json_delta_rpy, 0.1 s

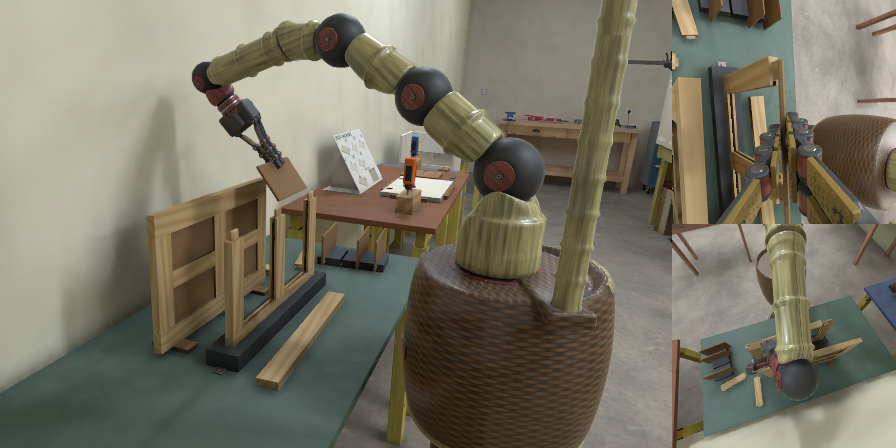R 531 -426 393, -64 -1 -77, -75 26 62, 5. Base. Camera 350 959 627, 1 -96 -28, -100 -2 4

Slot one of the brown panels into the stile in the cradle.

{"arm": {"position": {"x": -1.3, "y": 2.2, "z": -6.0}, "rotation": {"roll": 0.3, "pitch": 0.1, "yaw": 0.0}, "grip": 0.00}}
